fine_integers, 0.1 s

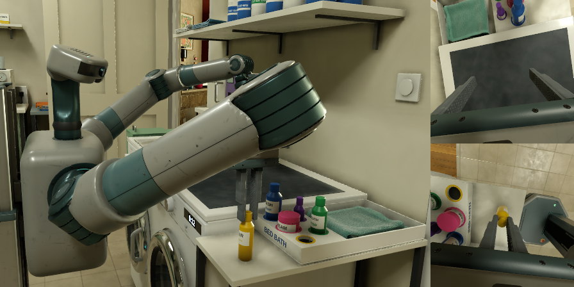R 435 -211 114, 0 0 -100, -100 -1 0, 21. L 640 119 216, 14 -29 -94, -99 -1 -15, 128. Base. Camera 23 -977 452, 38 90 -19, 92 -39 3
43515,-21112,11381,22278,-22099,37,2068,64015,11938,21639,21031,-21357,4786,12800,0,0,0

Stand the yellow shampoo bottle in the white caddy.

43477,-21090,11696,22293,-22097,52,1581,63995,11934,21647,21029,-21357,4793,12800,4,-1,0
